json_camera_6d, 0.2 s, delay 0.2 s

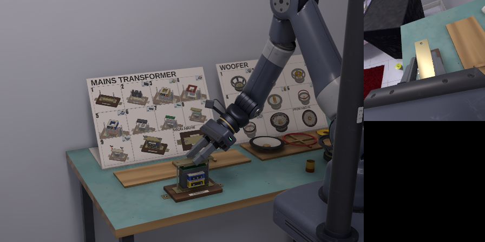R 34 105 1450, -72 68 -11, -42 -31 85, 33. Base. Camera 689, 0 -94 -33
{"arm": {"position": [0.034, 0.105, 1.450], "rotation": [-0.550, -0.662, -0.509, -0.419, -0.309, 0.854], "gripper": 0.033}, "base": [0.000, 0.000, 0.000]}

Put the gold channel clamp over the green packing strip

{"arm": {"position": [0.034, 0.113, 1.453], "rotation": [-0.550, -0.662, -0.509, -0.419, -0.309, 0.854], "gripper": 0.023}, "base": [0.000, 0.000, 0.000]}
